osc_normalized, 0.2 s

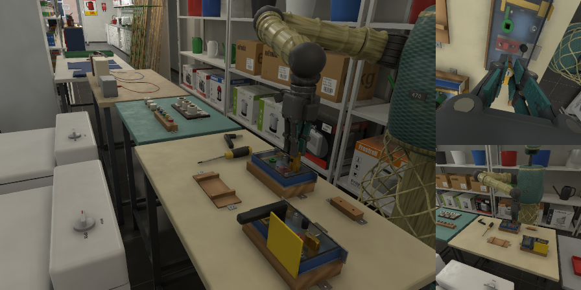R 716 34 126, 1 1 -100, -100 2 -1, 13. Camera 1216 625 452, -38 -83 -40, -91 41 2

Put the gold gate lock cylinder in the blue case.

[-0.001, 0.005, -0.023, 0.000, 0.000, 0.000, 1.00]
